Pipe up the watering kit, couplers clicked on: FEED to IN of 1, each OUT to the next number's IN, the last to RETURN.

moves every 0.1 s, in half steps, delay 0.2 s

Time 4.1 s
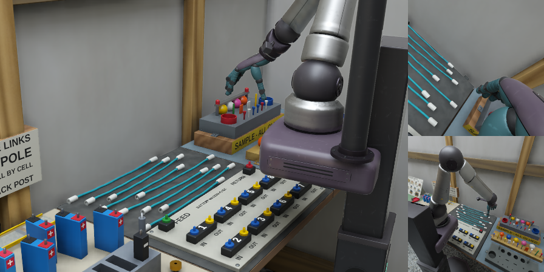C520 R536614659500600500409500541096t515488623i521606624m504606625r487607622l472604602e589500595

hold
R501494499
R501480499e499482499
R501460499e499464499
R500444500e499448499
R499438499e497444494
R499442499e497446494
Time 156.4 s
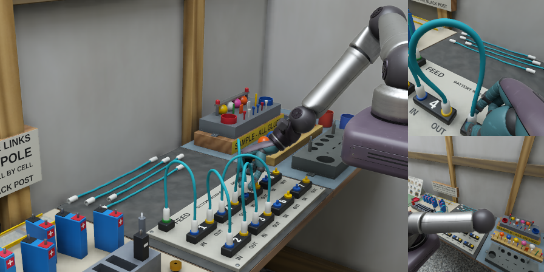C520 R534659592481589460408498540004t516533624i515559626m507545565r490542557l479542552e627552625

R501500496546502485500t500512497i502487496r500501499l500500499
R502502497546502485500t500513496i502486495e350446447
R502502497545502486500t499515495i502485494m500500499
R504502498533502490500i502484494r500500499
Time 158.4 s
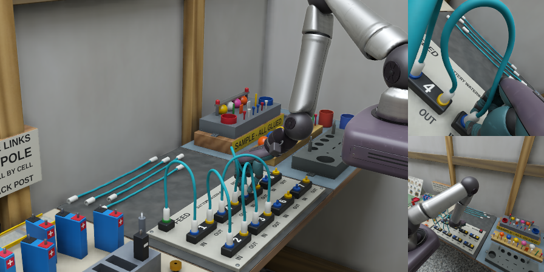C520 R534662592493600502408493539002t516535624i516558626m507545563r490543556l478542551e581532614

R502488497t500515495i503482493
R501488496t500513496i503485495
Rt499511497i502487496
Rt500510497i502488496
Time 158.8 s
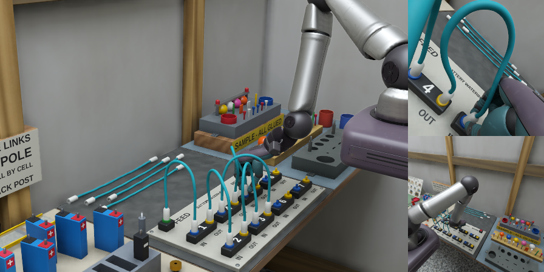C520 R534661592494600502408494539003t516533624i516559626m507545562r490544555l478542551e581531613

Rt500509497i501489496
Rt500508498m500500501r500500501
R503492500t500506499i501492498
R503486502504506498500t500502500i500497500m499500500r499500500
R507478510509512494500t500499500i500501500m500500499r500500499
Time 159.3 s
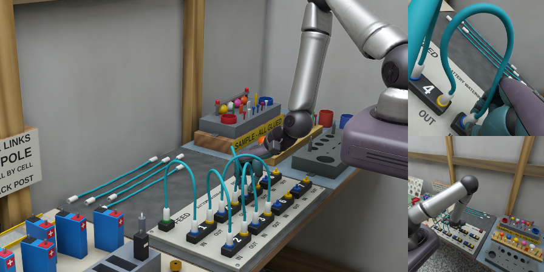C520 R534661591494600502408494540004t515533624i516559626m507545563r490543556l478542551e580530613

R512464527514516491500t500497499i500503499
R518450546516518489500t500495499i499505499e494434458
R523442570517520488500i499507500m500499505r500498503l501499504e510424457
R524442591517520488500m500499504r500498506l500499503e516424455
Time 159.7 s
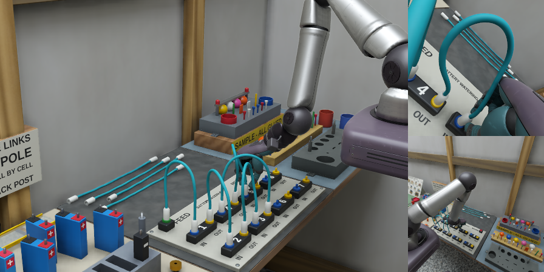C520 R535658593497600507410494544006t515532624i516560626m507545562r490543555l478542550e578526609

R519450604516518485500i500501500m500499507r500499504l501498505e508434453
R506458612516516485500m500500504r500497504l500499503
R488468613518516483500r500498504
R469476612519516484500t500500501m500500502l500500502
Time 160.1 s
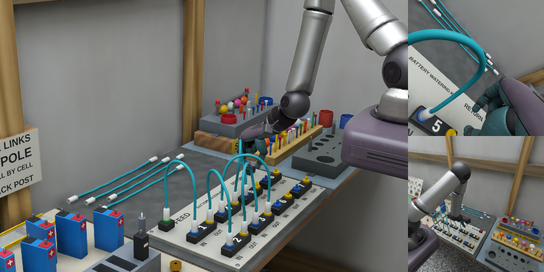C520 R539647610507598517416496555013t515527624i515567626m507543568r490541560l478540555e580511600

R446482605520514483500
R428488596520512483500m499500502r500500502l501500502
R412496584520508480500m499500502e395534434
R404504575520506480500m500500502r500501501l501500502
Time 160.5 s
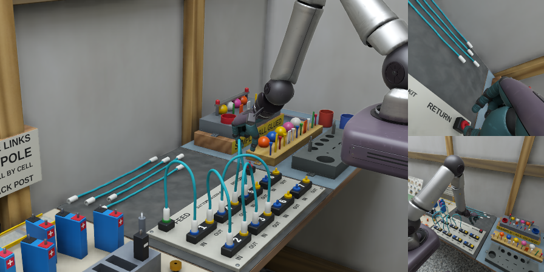C520 R535643628517595525421498561013t515527625i515566626m507543570r490539564l478539557e573509594

R396510565522504481500m500500502r500501501
R391518556522502481500m500500502
R386528545523500482500e410596453
R386538535522496481500
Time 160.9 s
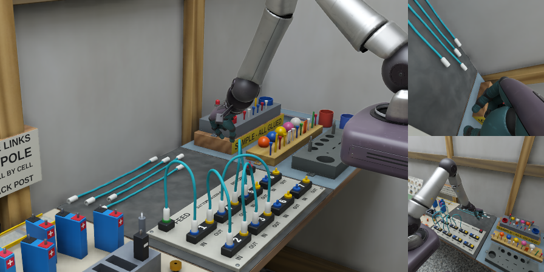C520 R517644644530588536424500565012t515527625i515566626m506543573r490540566l479539559e550520579

R392552524522494481500
R399564514522492481500
R412576504520490483500
R427582498522488484500
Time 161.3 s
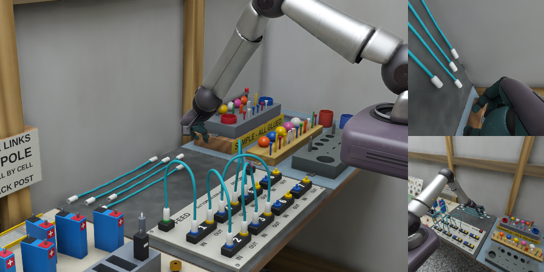C520 R499649650538580546423500563012t515527625i515566626m506543574r490540566l479539560e542533576

R451578496521486486500
R474568495520486487500
R491542496514490491500
hold
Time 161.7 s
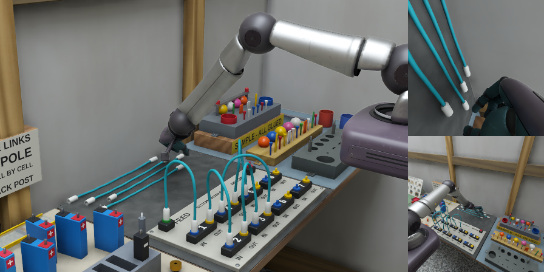C520 R485661650542570558419501558012t515527625i515566626m506543574r490540566l479539560e535555575

hold
R504500501
hold
hold
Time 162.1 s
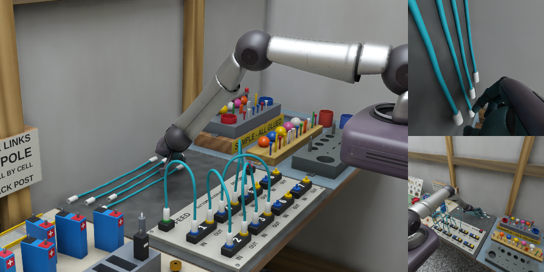C520 R483666650542564564416501555012t515527625i515566626m506543574r490540566l479539560e534562574

hold
hold
R503498502
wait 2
R504500501
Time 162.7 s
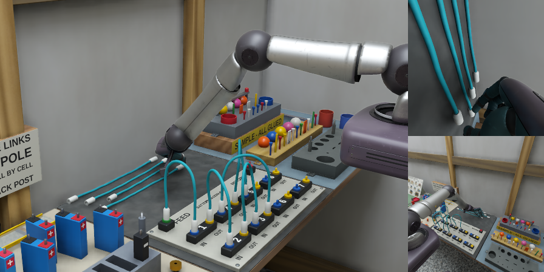C520 R484667650542564564416501555012t515527625i515566626m506543574r490540566l479539560e534562574

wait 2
R504508505502502501500
R504520508502504501500
R504530508
R502532504
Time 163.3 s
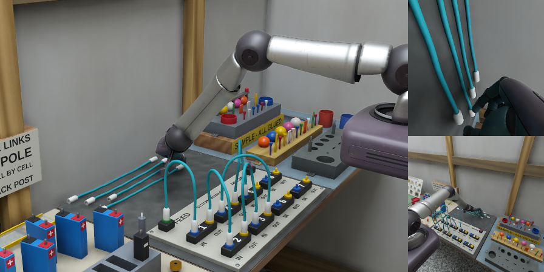C520 R484667651542564564416500555012t515527625i515566626m506543574r490540566l479539560e534563574

R503528502
R503522500
R503514500
R503506500
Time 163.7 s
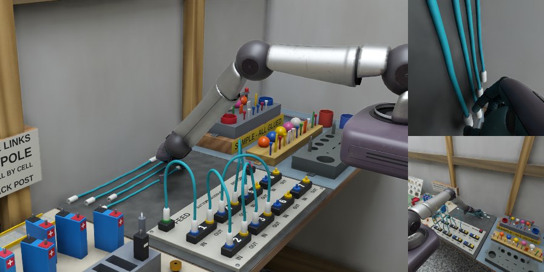C520 R484673652543564563417500556012t515527625i515566626m506543574r490540566l479539560e535569575

hold
R503502500500500500500i500500499
Rt501501499
hold
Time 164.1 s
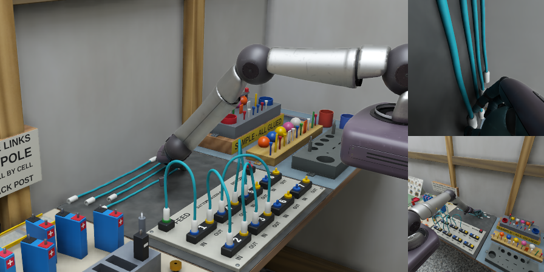C520 R484674652543564564417500556012t514527625i515566626m506543574r490540566l479539560e535571575

Rt501506499i500496500
R504502501t501504500
R504504501t501504500
Rt501503501i501494500
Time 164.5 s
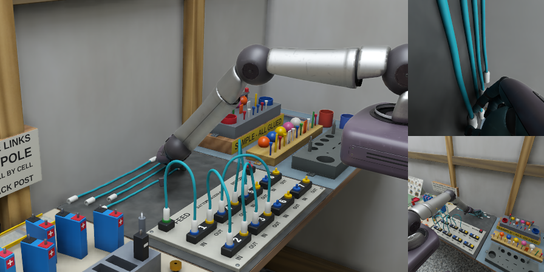C520 R484674652543564564417500556009t514530624i515565625m506543574r490540566l479539560e535571575

R506504499t501503500
Rt501504500i501494500
Rt501506500i501492500
Ri501491499
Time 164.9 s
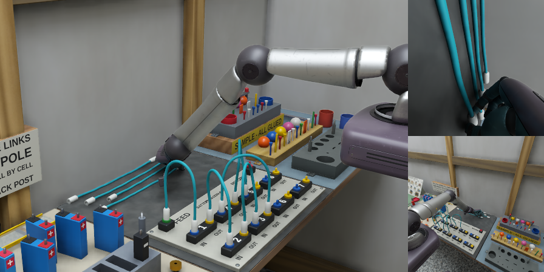C520 R483674652543564564417499556006t514532625i515563626m506543574r490540566l479539560e535571575

Rt500503499i501493498
Rt501508497i502488496m500500499r500500498l500500499
Rt502513495i503483494m500500497r500500497l500500497
Rt502514495i503481493
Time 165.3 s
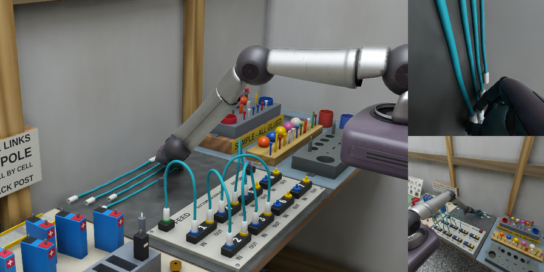C520 R483674652543564564417499556003t515534625i515562627m506543574r490540566l479539560e535571575

R508504499t501514495i503480493m500500497r500500497l501500497
R508492499498500506500m500500497r500500497
R510476500496500515500m500500497l500500498e494460488
R516444505495498524500m500500497r500500497l500500498
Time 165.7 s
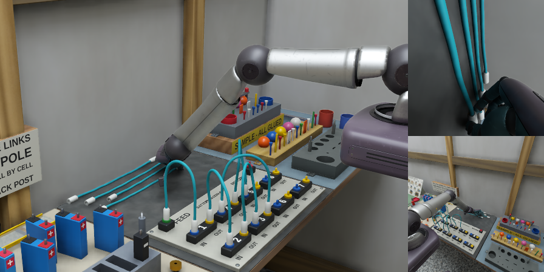C520 R483674652543564564417499556002t515535624i515561626m506544571r490540562l479540556e535571575

R522414511492498527500t501511497i502487496m500500497l500500498
R534390518491496528500t501507498i502491497m500500497r500500497l500501498
R548378526490496530500t501508498m500500497r499501498
R562374531488496529500m500501498l500501499
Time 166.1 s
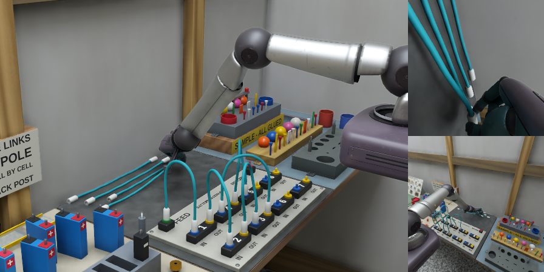C520 R485665653533571562417490555003t515534624i515560626m506544567r491540559l479540554e534561572

R571374536487496528500r499502500
R578380539487496528500t501510497r500502500
R581384538485494526500t501512497i501489497r500502499
R584386538485492526500t501513496i501488496m500500499l500501499
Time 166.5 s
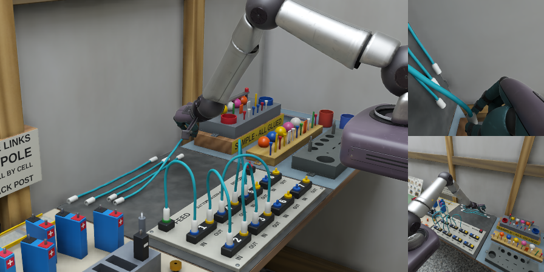C520 R495643658519579558418480554004t515533625i516559626m506545564r490541558l478541552e539537573

R587388538484490525500t502514496i502486496
R592390534484490525500t502515495i503484495m500500499r500500499
R598398529482490524500t502517495i503483494
R609414512480490523500e688430559
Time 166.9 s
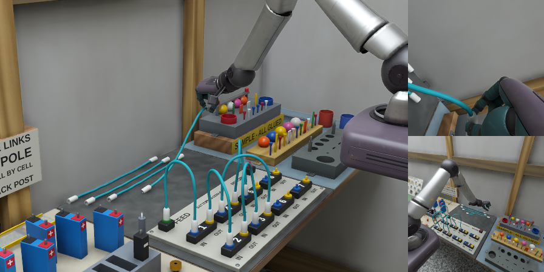C520 R509625664504586551420472553003t515534625i516560626m506545564r490543557l478542552e559515586

R617438488479488522500t502516495e693446550
R615474456477488520500m500500499e680470540
R607510430477488518500e658494533
R593538412475488516500e638514533
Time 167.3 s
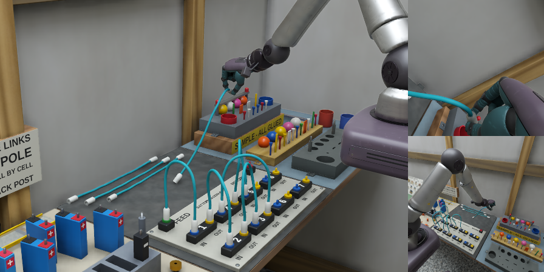C520 R529611664488591540421467551003t515534625i516559626m506545563r490543556l478542551e598500597

R584552405474488515500
R577560400472488514500
R574564398473488512500
R570562397472490511500
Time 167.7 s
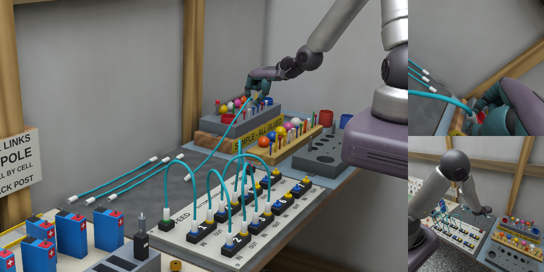C520 R543617650479594527420467551003t515534625i516559626m507545562r490543556l478542551e615502601

R565564396471490508500
R559564394470490507500t503515495i502485495r500501499
R556566392471490506500t502513496i501487496l500500499
R548566389471492506500t502509497i501491497
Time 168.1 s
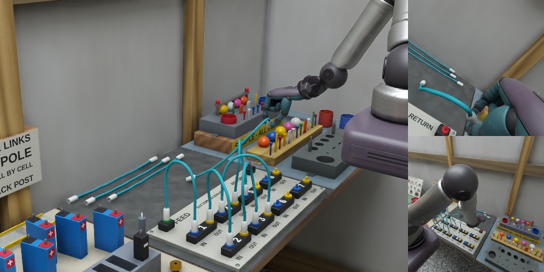C520 R554628632472595510419471551003t515534625i516559626m507545562r490543556l478542551e632509606

R542568387470492503500m500500501r500500501l501500500
R528566383469494502500t501509497m500500502r500499501l501499501e544574525
R514564381469494502500i501491497r500499502l501499502e524576531
R494562378470494500500t500509498e492578541
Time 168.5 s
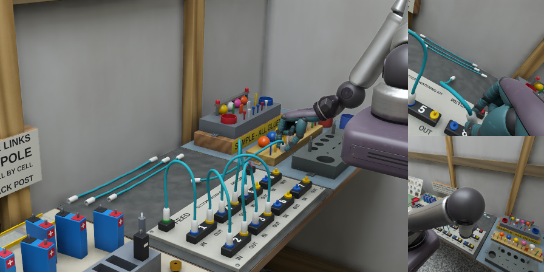C520 R563640612469595492417478551003t516534625i516560626m507545563r490543556l478542551e645520609

R476558382470494500500m500500501e463576550
R464550395470496497500e447572548
R462542414470496497500e450564540
R467532438468498496500e468554526
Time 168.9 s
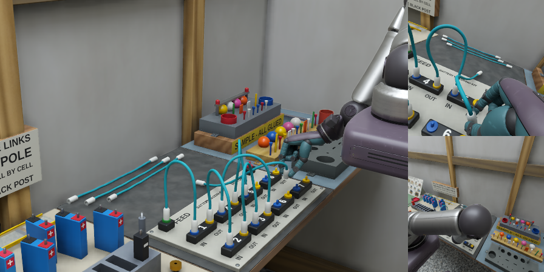C520 R561651591469591473416487552003t516534625i515560626m507545565r490542558l479541552e646534616

R476524459471498496500e489544514
R485512476480498497500e501528506
R494504491e504512501
R500500497e503502500
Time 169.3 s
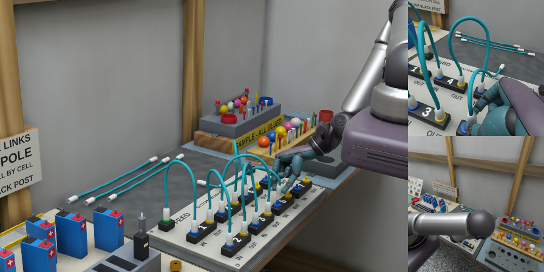C520 R556656580472586457415498552003t516534625i515560626m507545565r490542558l479541552e639544621

hold
hold
hold
hold
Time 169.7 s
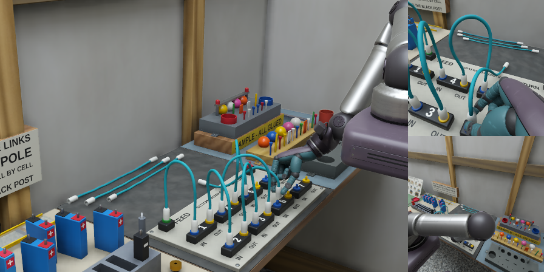C520 R555657579472585455415500552003t516534625i515560626m507545565r490542558l479541552e640546621

R500500497t499509497
R498500496
hold
R498498496
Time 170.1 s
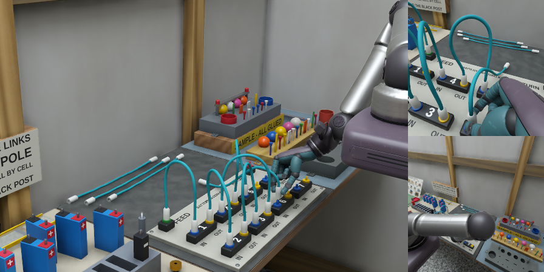C520 R555657579472585455415500552003t516534625i515560626m507545565r490542558l479541552e640546621

hold
hold
hold
hold
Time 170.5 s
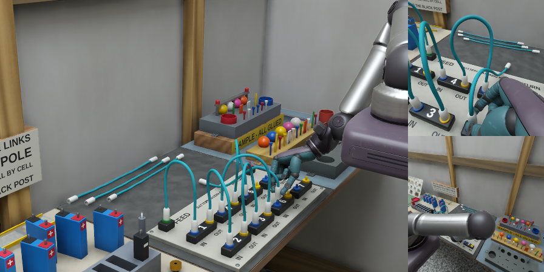C520 R555656579472585455414500552003t515534624i515560626m507545565r490542558l479541552e639546622

hold
hold
hold
hold
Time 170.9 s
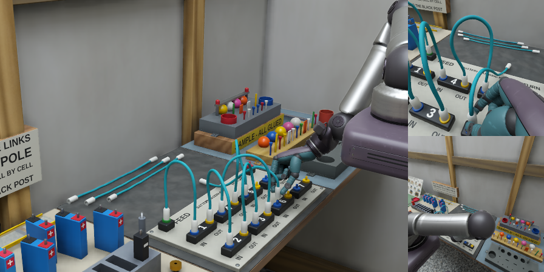C520 R555656579472585455415500552003t515534624i515560626m507545565r490542558l479541552e639546622

hold
hold
R501506496
R500512493
R500518493
